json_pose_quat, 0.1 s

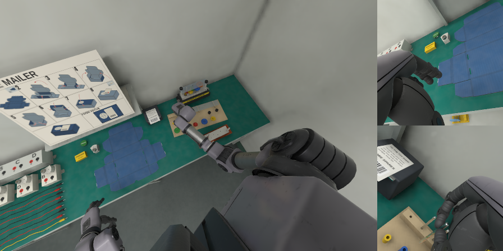R 530 -285 916, 8 -1 -100, 97 -24 8, 0, tips 15 36 108, 21 51 109, 5 43 65, -12 41 57, -27 38 53. L 382 347 1005, 0 0 -100, -100 0 0, 96, tips 15 12 123, 26 -105 124, 5 -106 125, -16 -106 122, -40 -102 103. Base. Camera 198 -41 1727, 24 -27 -93, -74 -67 0
{"right": {"position": [0.530, -0.285, 0.916], "rotation": [0.029, 0.787, 0.616, 0.026], "gripper": 0.000, "thumb": [0.015, 0.036, 0.108], "index": [0.021, 0.051, 0.109], "middle": [0.005, 0.043, 0.065], "ring": [-0.012, 0.041, 0.057], "little": [-0.027, 0.038, 0.053]}, "left": {"position": [0.382, 0.347, 1.005], "rotation": [0.000, 0.707, -0.707, 0.000], "gripper": 0.096, "thumb": [0.015, 0.012, 0.123], "index": [0.026, -0.105, 0.124], "middle": [0.005, -0.106, 0.125], "ring": [-0.016, -0.106, 0.122], "little": [-0.040, -0.102, 0.103]}, "base": [0.000, 0.000, 0.000]}

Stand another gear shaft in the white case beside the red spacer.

{"right": {"position": [0.472, -0.300, 0.928], "rotation": [0.030, 0.800, 0.599, 0.021], "thumb": [0.016, 0.041, 0.106], "index": [0.021, 0.046, 0.106], "middle": [0.005, 0.044, 0.063], "ring": [-0.012, 0.042, 0.056], "little": [-0.027, 0.039, 0.052]}, "left": {"position": [0.381, 0.347, 1.005]}}
